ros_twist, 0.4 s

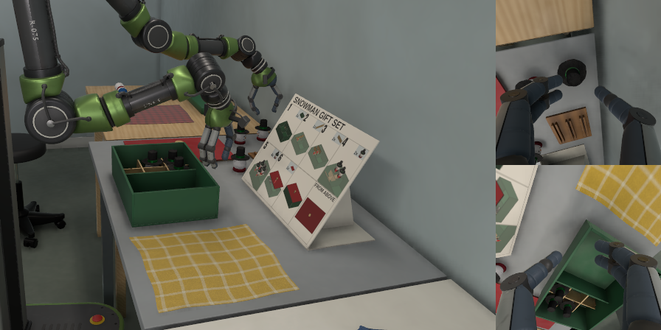R 485 -112 153, 0 0 -100, -66 -75 0, 45, tips 0 -32 145, 12 31 147, -12 30 146. L 722 474 118, 14 -1 -99, 99 -6 14, 45, tips 0 32 146, 12 -30 147, -12 -30 147. Base. Camera 324 -1352 636, 18 91 -37, 98 -16 8

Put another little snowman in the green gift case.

right_twist: {linear: {x: 0.000, y: 0.000, z: 0.000}, angular: {x: 0.00, y: 0.00, z: 0.00}}
right_gripper: {position: 0.045}
right_thumb: {thumb_x: 0.000, thumb_y: 0.000, thumb_z: 0.000}
right_index: {index_x: 0.000, index_y: 0.000, index_z: 0.000}
right_middle: {middle_x: 0.000, middle_y: 0.000, middle_z: 0.000}
left_twist: {linear: {x: 0.000, y: 0.001, z: -0.081}, angular: {x: 0.00, y: 0.01, z: 0.00}}
left_gripper: {position: 0.019}
left_thumb: {thumb_x: 0.000, thumb_y: -0.034, thumb_z: 0.000}
left_index: {index_x: 0.000, index_y: 0.033, index_z: -0.001}
left_middle: {middle_x: 0.000, middle_y: 0.033, middle_z: -0.001}
cmd_vel: {linear: {x: 0.000, y: 0.000}, angular: {z: 0.000}}
